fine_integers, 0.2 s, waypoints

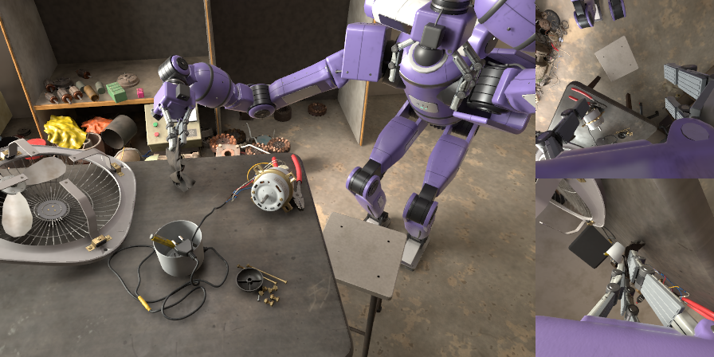R 758 -397 804, 66 67 -34, -72 45 -53, 1. L 479 93 1006, 0 0 -100, 0 100 0, 128. Camera 1259 302 1433, -58 -46 -67, -62 78 0
75798,-39705,80384,-12271,14728,1368,106,47941,9251,100574,-4,31415,-3,12800

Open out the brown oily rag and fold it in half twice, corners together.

76015,-39662,79895,-14407,12762,-736,553,47944,9239,100573,0,31415,-7,12800
